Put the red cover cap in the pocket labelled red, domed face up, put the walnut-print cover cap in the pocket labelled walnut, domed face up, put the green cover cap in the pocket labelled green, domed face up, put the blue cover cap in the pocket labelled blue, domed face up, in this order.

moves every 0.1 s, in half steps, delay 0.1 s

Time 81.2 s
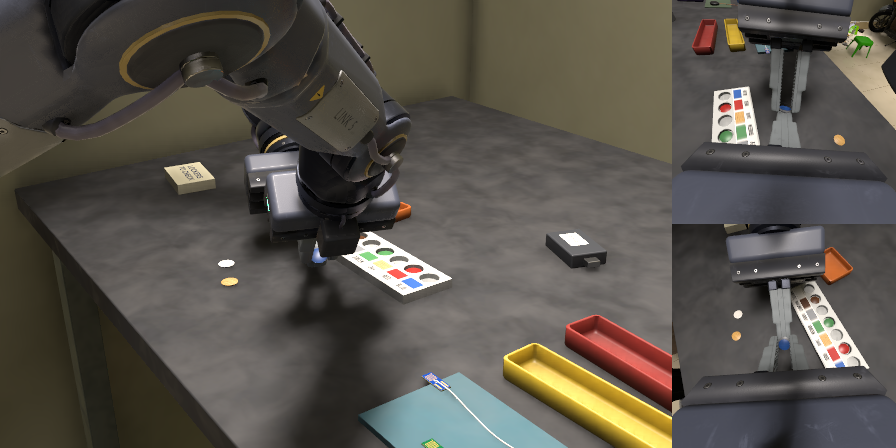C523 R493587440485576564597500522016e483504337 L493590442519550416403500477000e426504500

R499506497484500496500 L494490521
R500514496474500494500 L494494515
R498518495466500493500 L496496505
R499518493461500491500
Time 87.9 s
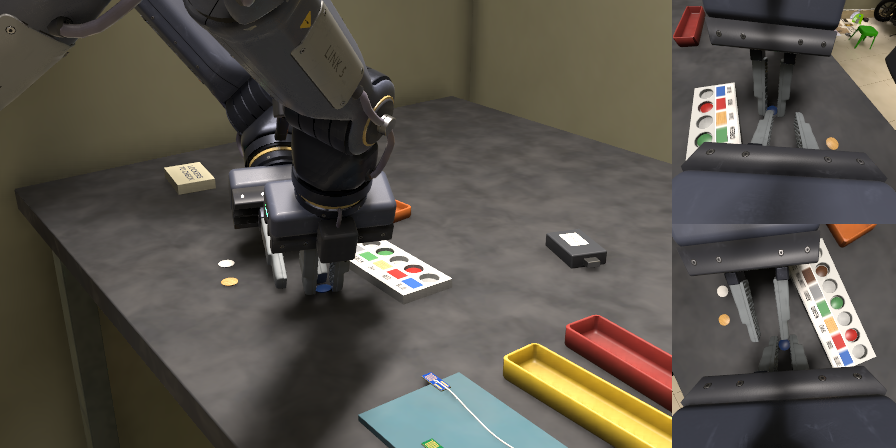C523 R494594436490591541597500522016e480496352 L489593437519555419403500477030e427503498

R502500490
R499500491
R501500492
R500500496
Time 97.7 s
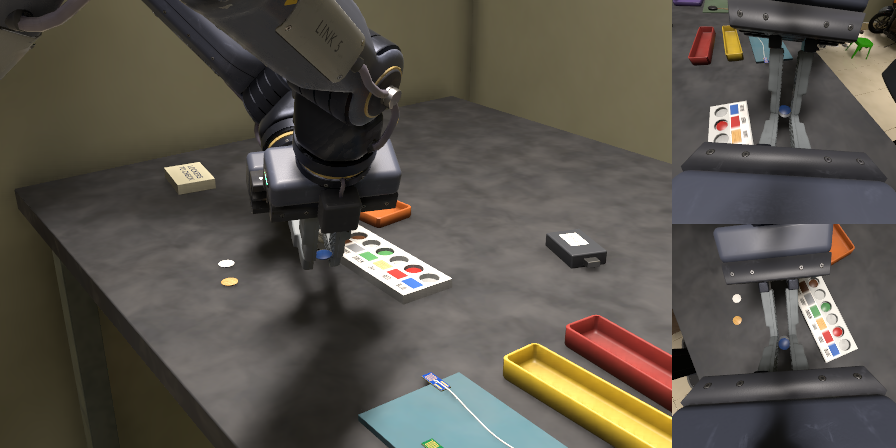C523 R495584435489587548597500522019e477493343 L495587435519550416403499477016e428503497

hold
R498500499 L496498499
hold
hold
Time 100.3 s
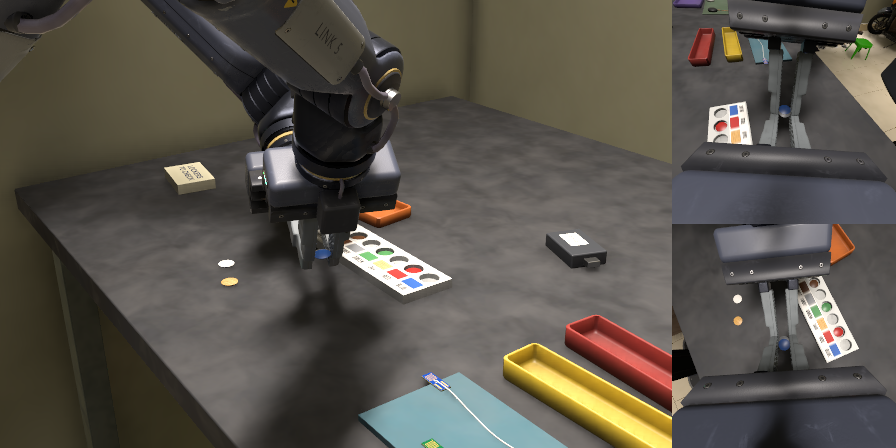C523 R494584435489586549598502519016e477493343 L494587435519549415402499478016e428503497

R502498490496522511500
R501496492495514507500
hold
hold
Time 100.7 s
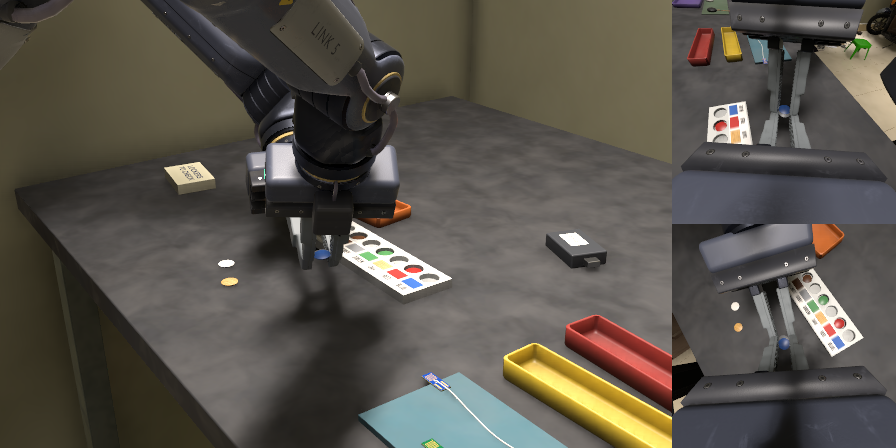C523 R495584434489586549599508508015e476492344 L494587435519549415402499478016e428503497

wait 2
R501496492498498499500
R502496490499494497500
R501496487 L497504514
R502494486 L496504516
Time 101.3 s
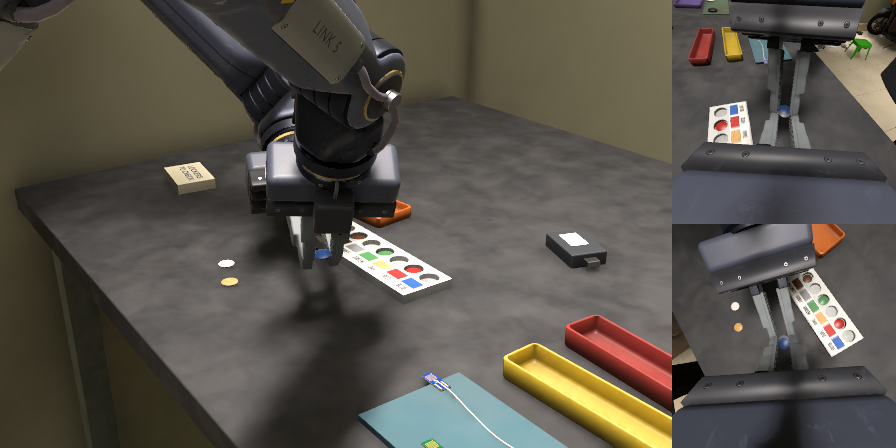C523 R495584434489587549599507510015e476493343 L494587435519549415403500478016e428503497

R502494484 L496506520
R505494483
R497496486 L500500515
L497498501500500500494
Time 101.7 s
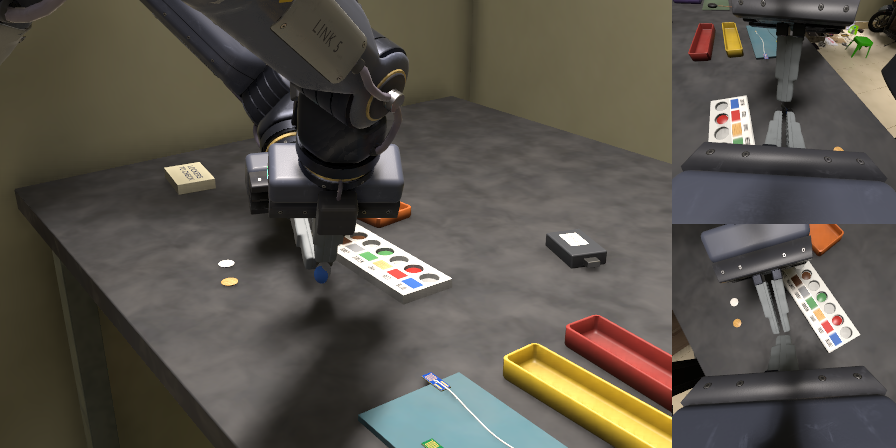C523 R495584432489587548599507510000e475492342 L494588437519550416403499478006e428503498

R498498499500500500500
hold
hold
hold
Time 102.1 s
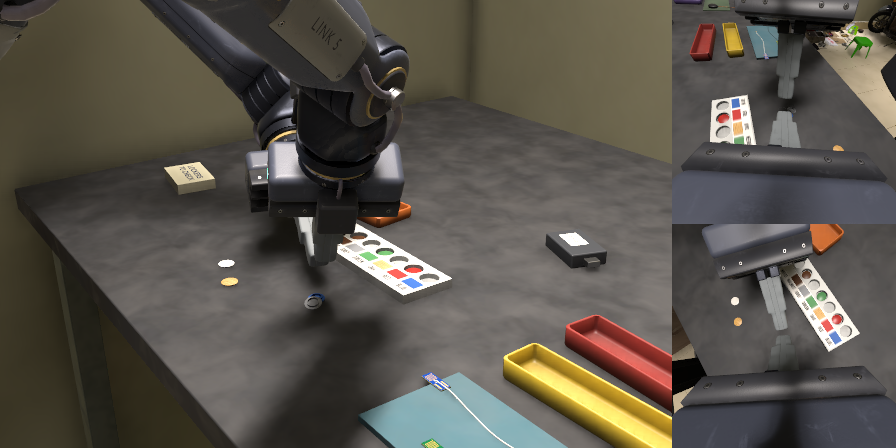C523 R495583432489587548599507510000e475492342 L494588437519550416403499478000e428503498

R498500499500500500530 L498498499500500500530
hold
hold
R498498499
hold
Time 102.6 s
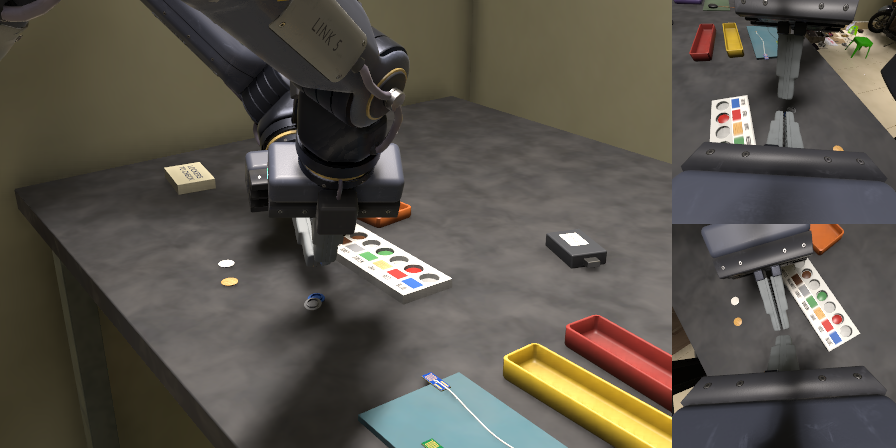C523 R495583432489587548599507510013e475492342 L494588437519550416403499478017e428503498

hold
hold
hold
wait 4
R498502499503504499500 L496490511508500501500
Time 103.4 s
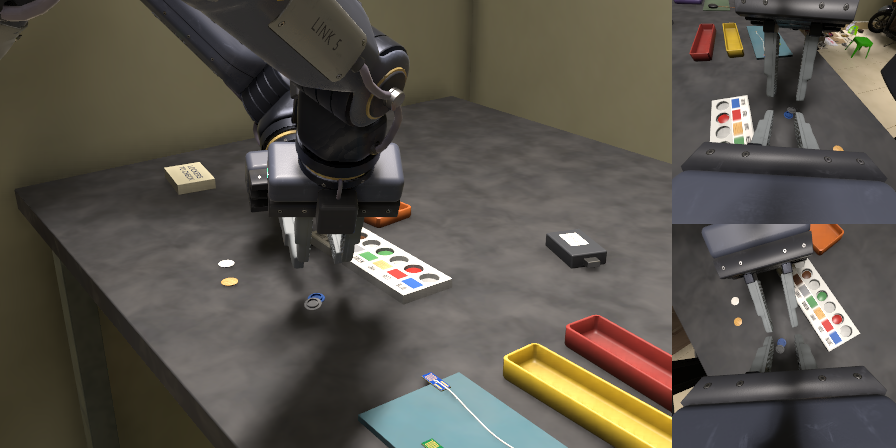C523 R495583432489587548599507510030e475492342 L494588437519550416403499478030e428503498

R497506501508508497500 L492482525518500503500
R496508500515514495500 L490472537526500506500
R496512500519518495500 L488466545533500509500
R495516502522520494500 L486462550537500509500
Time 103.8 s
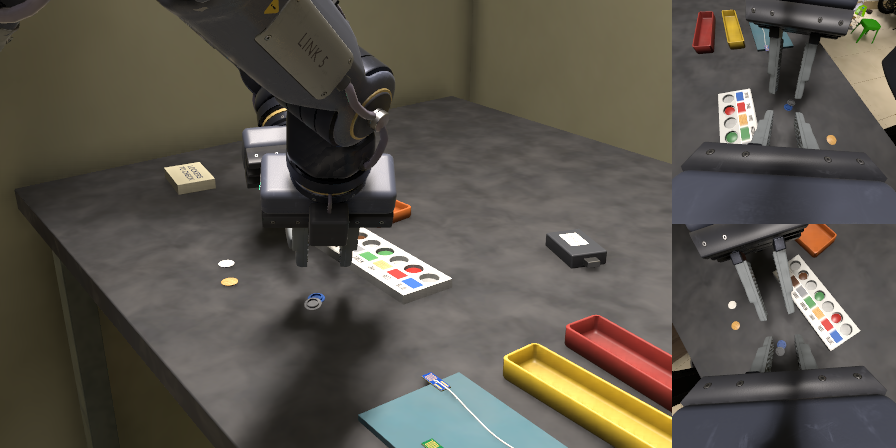C523 R495585432494583555600504504030e475492340 L493584443517562423403499477030e425496495

R493518501524520494500 L485460552537500509500
R493516501524520494500 L485460552537500509500
R495516502522520494500 L488462551538500509500
R495514502519518495500 L488466545532500506500
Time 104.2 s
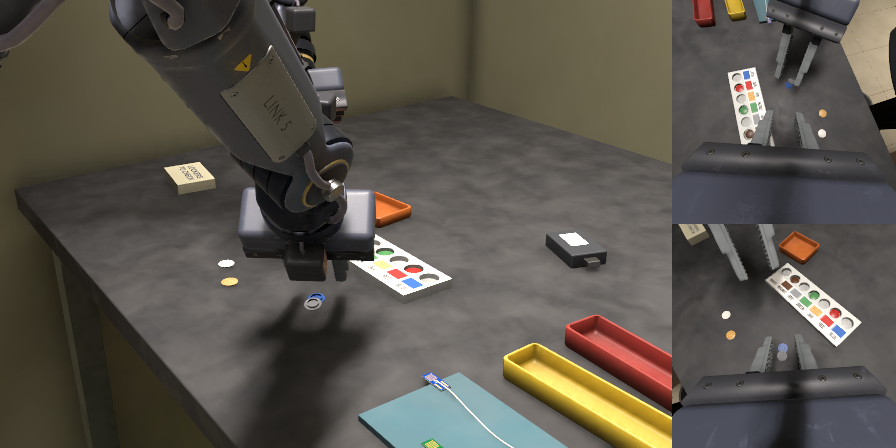C523 R494589433508572569599501488030e476495335 L490575455512583445403499477030e418482483

R495512502517516496500 L490470541527500507500
R496508500512510496500 L491480527519500506500
R496504500507506499500 L494488515514502503500
L497494507
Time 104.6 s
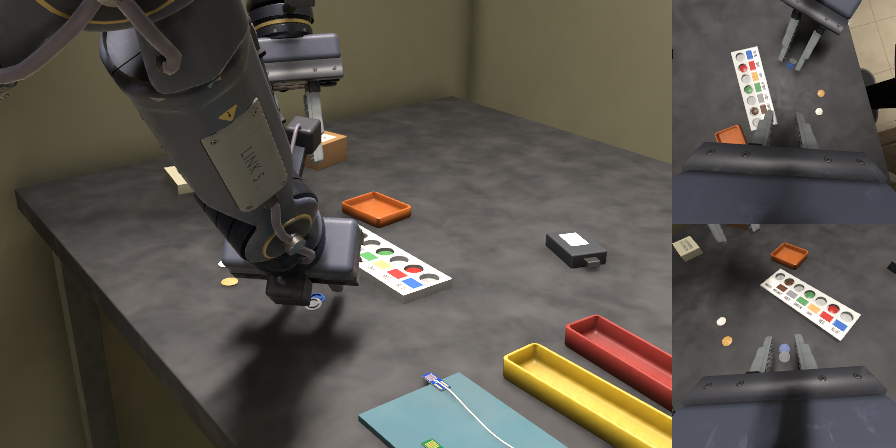C523 R493591433515565574598500480030e478498334 L488571461509590458403499477030e415478478

hold
hold
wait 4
R498504499503500499500
R500510500505500498500
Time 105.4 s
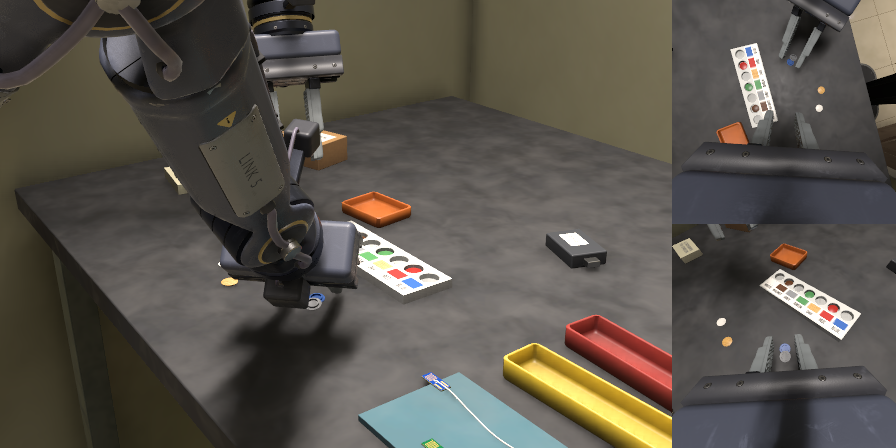C523 R493591433516565574598500479030e478499334 L488571462509591459403499478030e416478478

R498512499
R497508501
hold
hold
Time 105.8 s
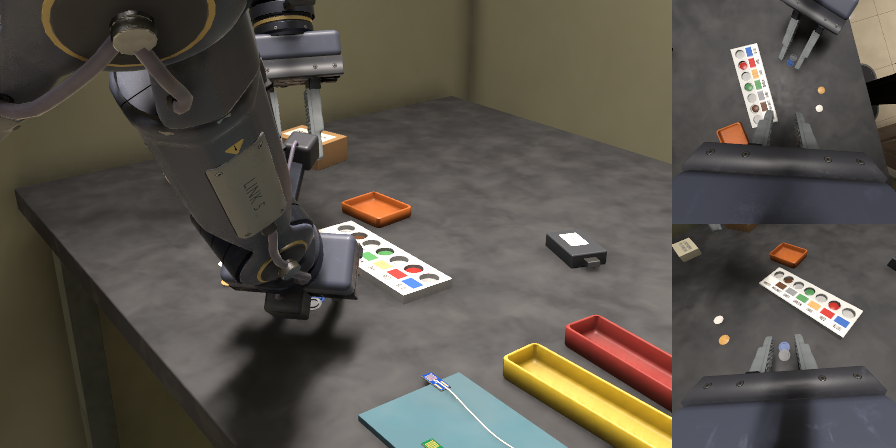C523 R493594433516563576598500479030e480501333 L488571462509591459403499478030e416478478

R500500500500500500497
R500500500500500500496
hold
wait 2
R497500501500500500497
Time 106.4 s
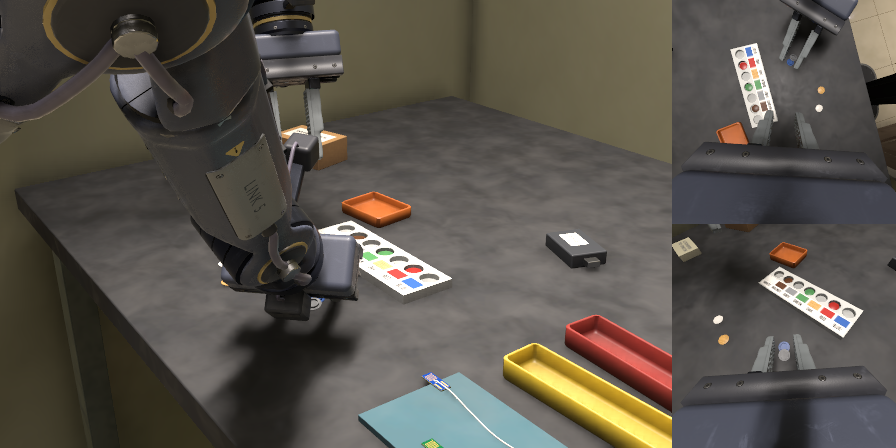C523 R494594433516563576598500479026e480501333 L488571462509591459403499478030e416478478

hold
R497500501500500500497
hold
R497500501500500500497
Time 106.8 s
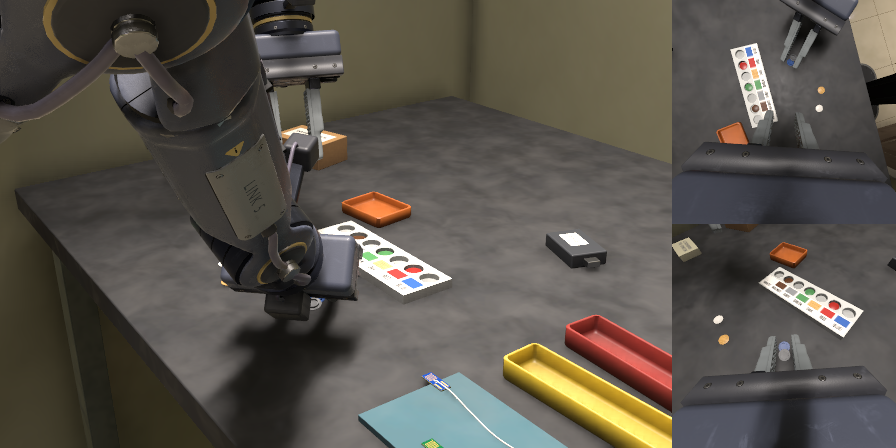C523 R493594433516563576598500479021e480501333 L488571462509591459403499478030e416478478

hold
R497500501500500500497
hold
hold
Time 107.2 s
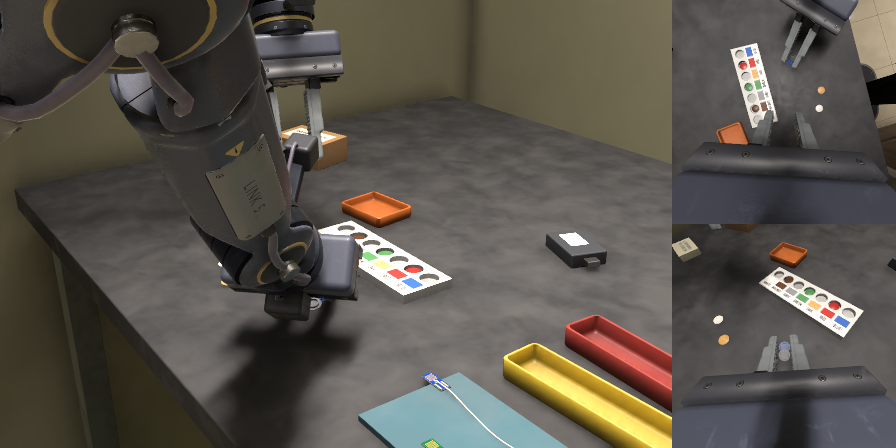C523 R493594433516563576598500479016e480501333 L488571462509591459403499478030e416478478

hold
hold
R499498504
R500494506
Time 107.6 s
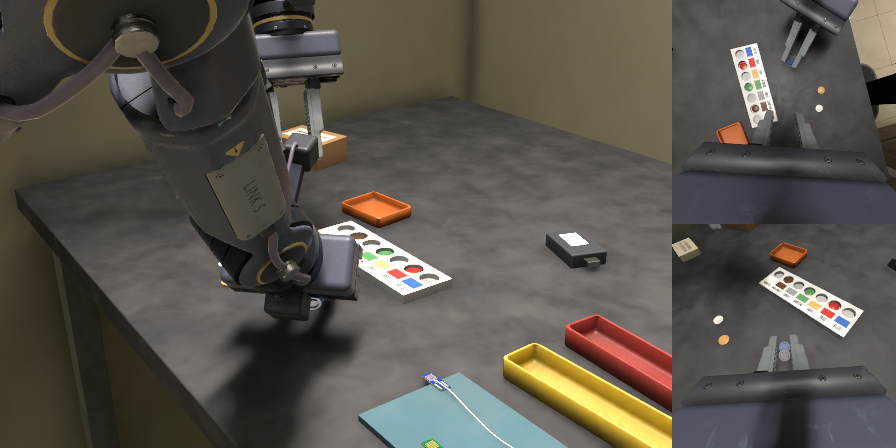C523 R493594433516563576598500479016e480501333 L488571462509591459403499478030e416478478

R501490509
R503484508
R519476497
R535472484
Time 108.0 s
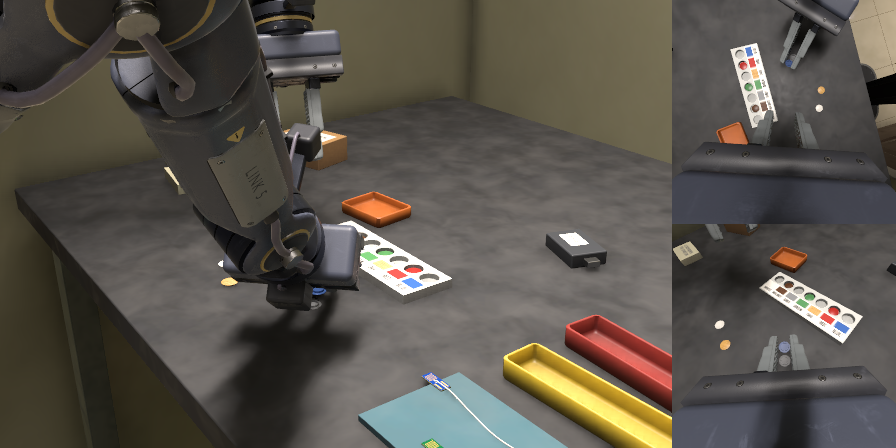C523 R494591435516563576598500479016e479500334 L488571462509591459403499478030e415478478

R548476472
R551482471
R539490477
R522496487
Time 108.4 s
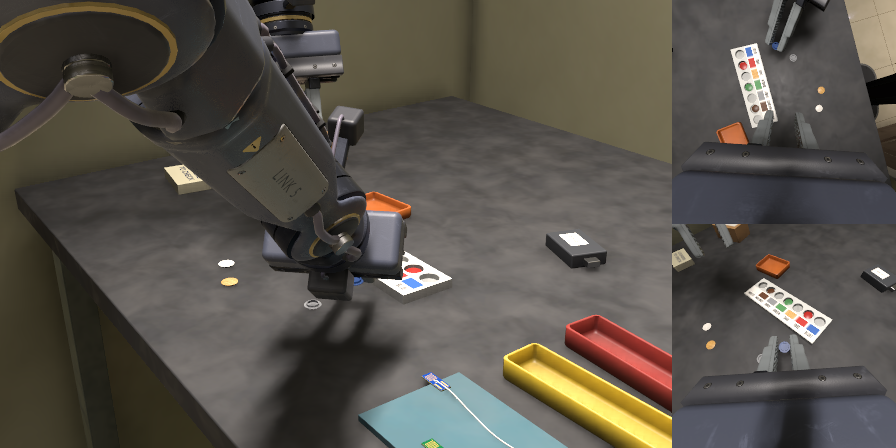C523 R504587430516563576598500479016e478502326 L488571462509591459403499478030e415478478

hold
R500500500
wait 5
R497498501
hold
hold
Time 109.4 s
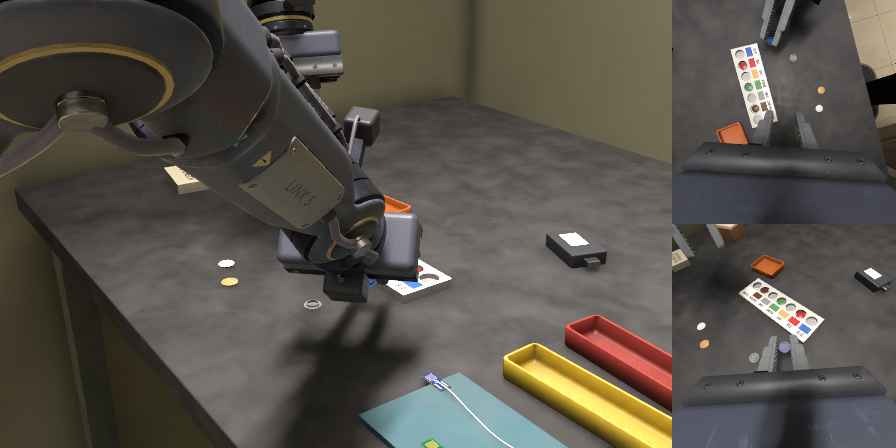C523 R506587429516563576598500479016e478504323 L488571462509591459403499478030e416478478

hold
R498498499506528533500
R498498499513554565500
R497498501517568582500
R499498502518568583500
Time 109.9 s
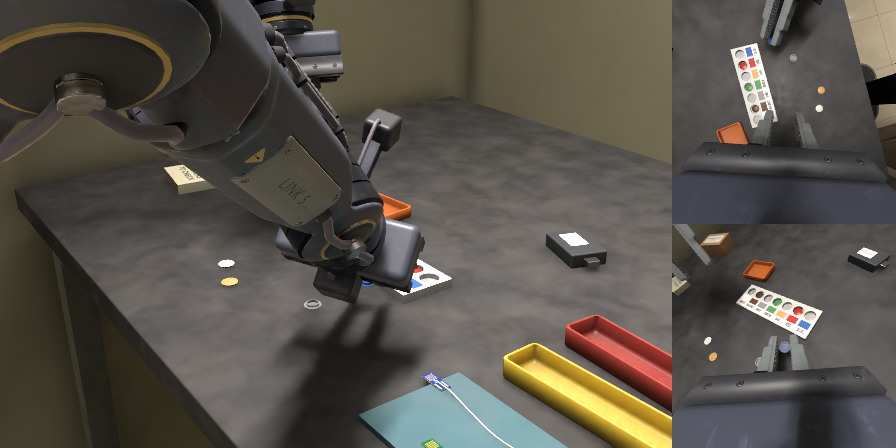C523 R506587429516564576585530457016e477503325 L488571462509591459403499478030e415478478

R499498502518568583500
R498498499518568583500
R498498499517568582500
R498500499517568582500
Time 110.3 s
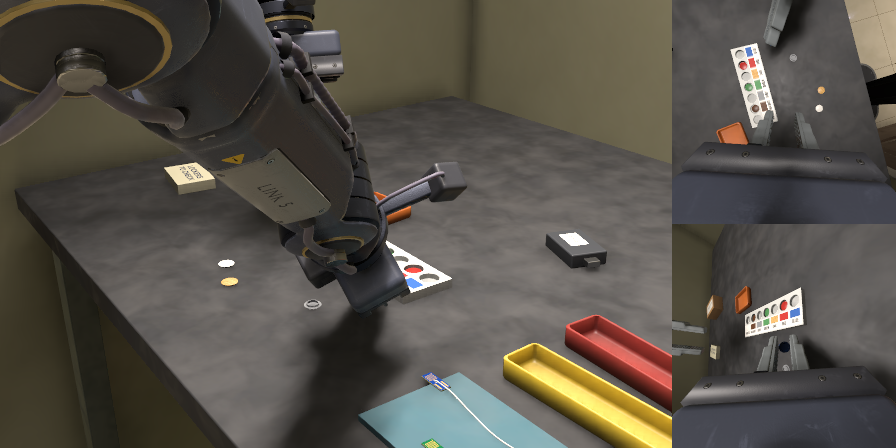C523 R506587429515563576525572435016e477501326 L488571462509591459403499478030e415478478

R497498501518570583500
R497498501518570583500
R498498499518568583500
R498498499518568583500
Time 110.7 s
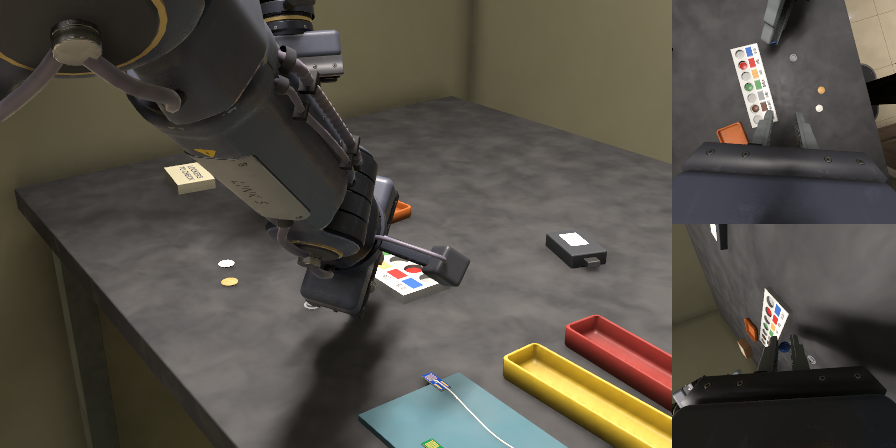C523 R506587429515563576450572451016e477500327 L488571462509591459403499478030e415478478

R498498499517568582500
R497498501517568582500
R499498502518568583500
R498502499519562577500
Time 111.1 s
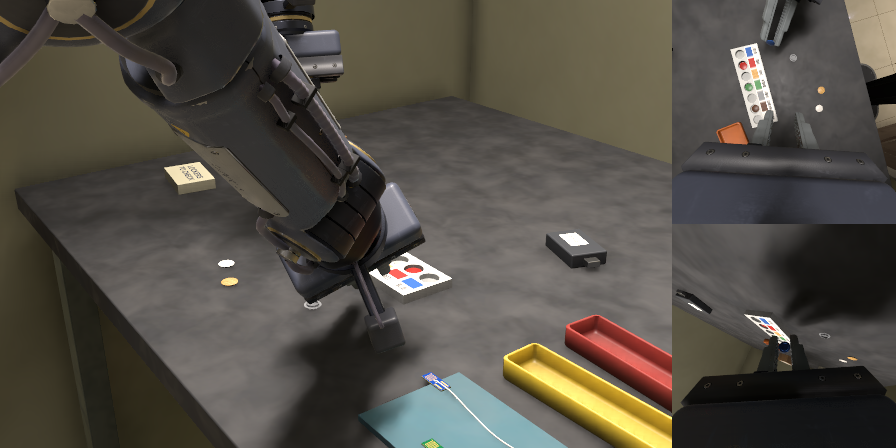C523 R506587429515563576404529495016e476497330 L488571462509591459403499478030e415478478

R496516490524540548500
R492528482528514516500
R497528480529502497500
R499516493525500493500
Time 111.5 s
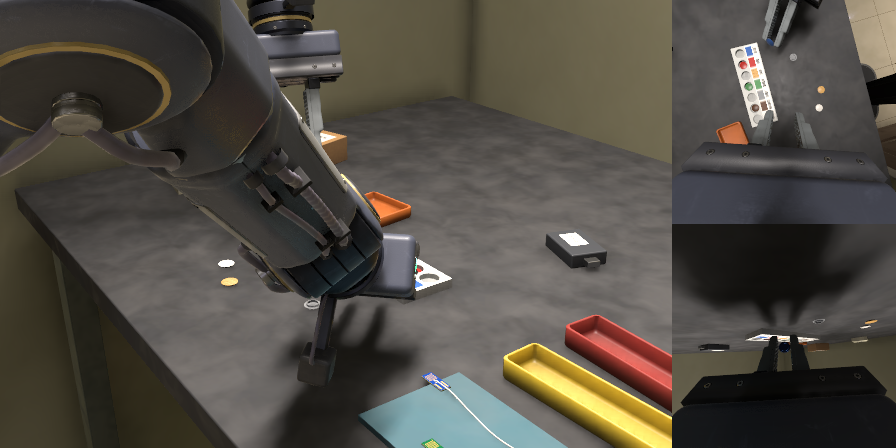C523 R505590427516556581402499520016e479509320 L488571462509591459403499478030e415478478

R498508499516500493500
hold
hold
R499500502500500500514
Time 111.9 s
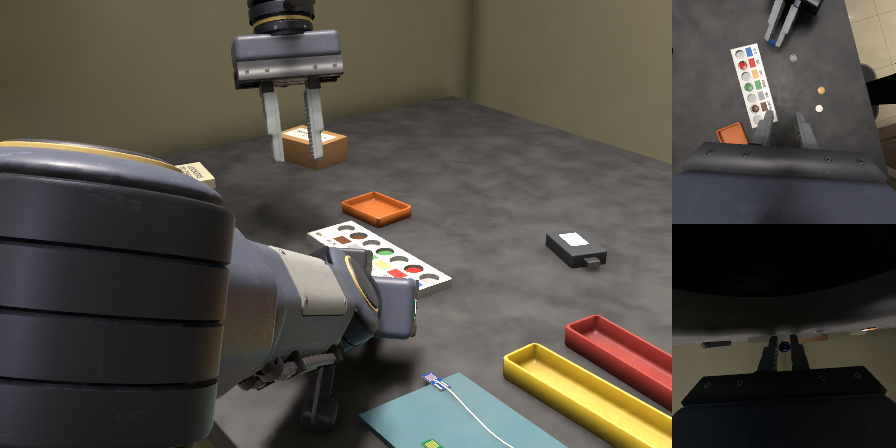C523 R505593426518545588402500520016e479528308 L488571462509591459403499478030e416478478

hold
hold
hold
hold
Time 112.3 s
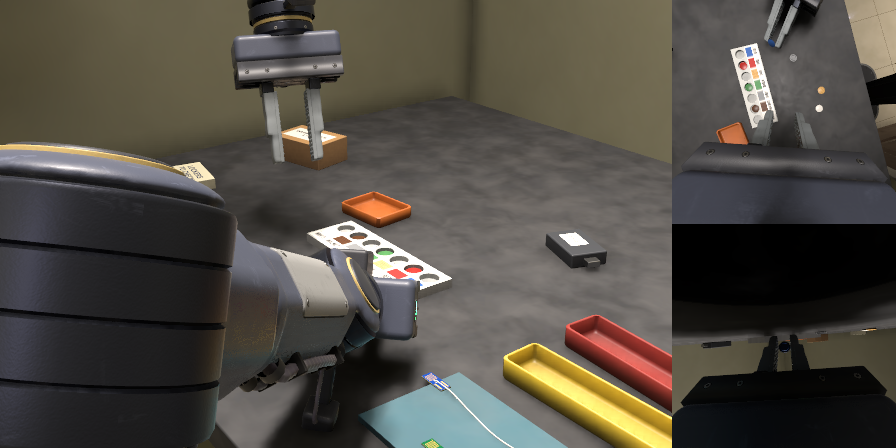C523 R506593426518545588402500520016e479529308 L488571462509591459403499478030e416478478

hold
hold
hold
hold
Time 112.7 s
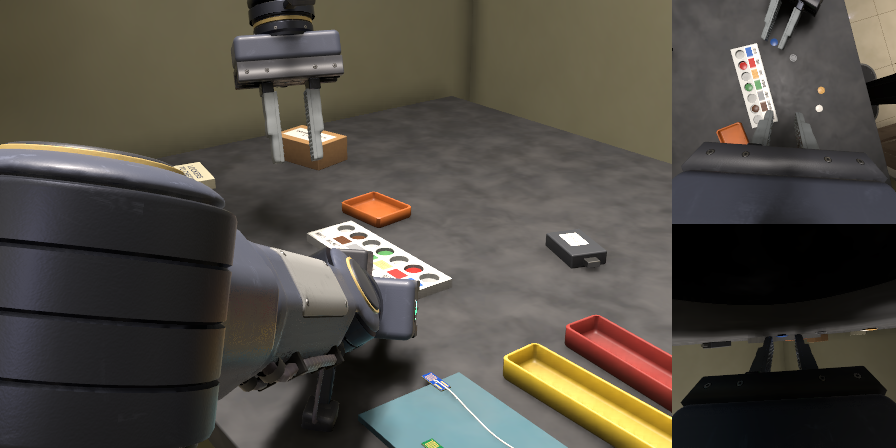C523 R506593426518545588402500520030e479528308 L488571462509591459403499478030e416478478

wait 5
R497492501
R495484502497500501500
R485482505
R471484508497500501500
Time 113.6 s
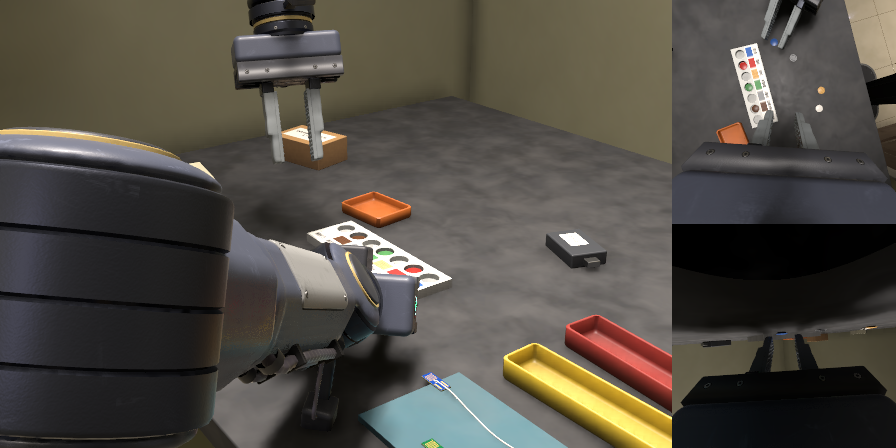C523 R505591426518546587402500520030e479525309 L488571462509591459403499478030e416478478

R454494514497500501500e496564477
R441498517496500500500e496596473
R447504513e496590479
R466506510e499562491
